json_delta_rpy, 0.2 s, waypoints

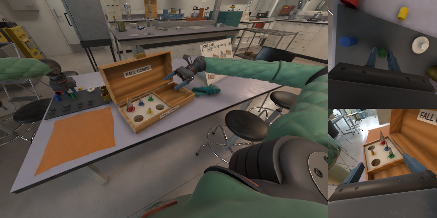R 607 -350 142, 3 93 -36, 100 -3 0, 110. L 948 203 35, 26 0 -97, 0 -100 0, 29. Base. Head -29 43. Camera 133 -43 463, 64 -35 -68, -48 -88 0

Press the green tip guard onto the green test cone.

{"right": {"position": {"x": -0.1, "y": 0.0, "z": 0.1}}, "left": {"position": {"x": 0.1, "y": 0.0, "z": 0.2}, "grip": 0.00}}
